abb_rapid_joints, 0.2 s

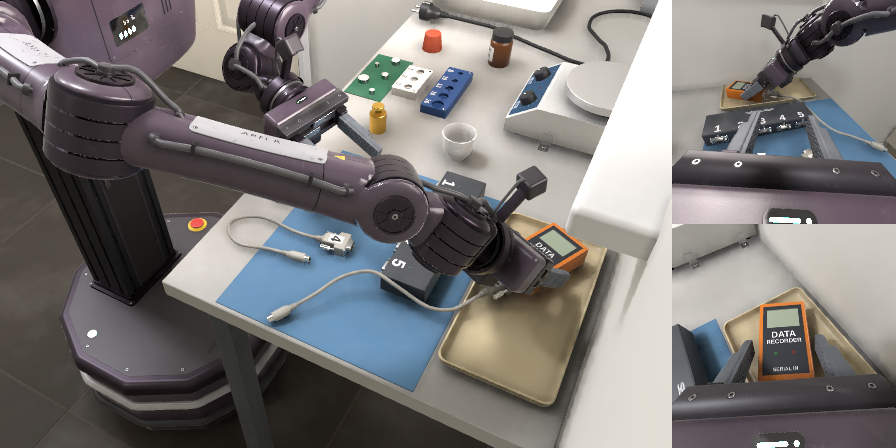R joints 93 17 -117 47 -19 35 -94, 754 -35 792, 35 67 -66, 89 -46 0, 74. L joints 96 22 -109 123 -36 -77 -41, 509 -54 871, 93 -29 -25, -31 -95 -5, 55. Torso joints 543. Camera 811 -613 1404, -36 60 -71, 87 48 -3
T_ROB_R: MoveAbsJ [93.3,17.4,-117.4,47.4,-18.6,34.9,-93.9], vmax, fine, tool0;
T_ROB_R: g_MoveTo 73.6;
T_ROB_L: MoveAbsJ [96.3,22.3,-108.8,123.2,-35.9,-77.5,-41.4], vmax, fine, tool0;
T_ROB_L: g_MoveTo 55.1;
Set_torso [542.5];

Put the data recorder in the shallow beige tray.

T_ROB_R: MoveAbsJ [97.8,23.2,-116.8,57.1,-20.7,32.4,-93.3], vmax, fine, tool0;
T_ROB_R: g_MoveTo 77.6;
T_ROB_L: MoveAbsJ [96.2,22.3,-108.7,123.3,-36.0,-77.5,-41.4], vmax, fine, tool0;
